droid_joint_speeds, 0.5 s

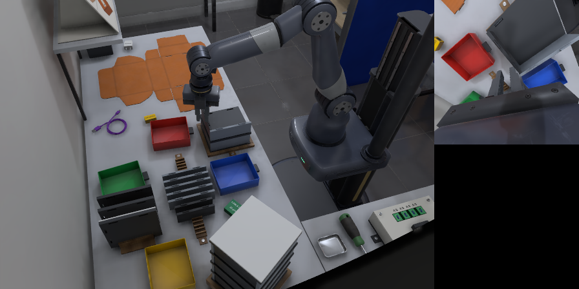R joints 2 29 75 -1 76 -72, 529 -20 148, 0 -1 -100, -94 34 -1, 16. Torso joints 390. Base. Camera 686 800 969, -16 -64 -76, -97 25 -1

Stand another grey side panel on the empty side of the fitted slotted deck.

[-0.28, 0.32, -0.39, 0.00, 0.08, 1.41, 0.85, 0.000, 0.000, 0.000, 0.000]
